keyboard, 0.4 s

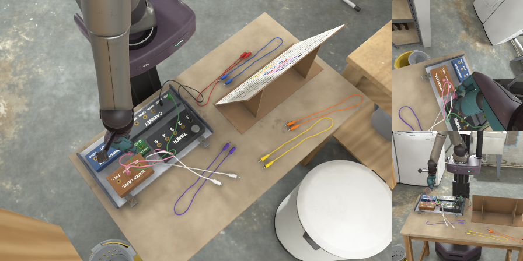R -238 954 334, 42 90 -15, -86 44 26, 0, tips 14 38 123, 16 59 125, 7 45 63, -10 43 56, -22 41 51. Base. Camera 1149, -5 92 38, 100 5 0

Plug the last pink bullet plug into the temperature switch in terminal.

> a27 f3 w12 k4 q15 j2
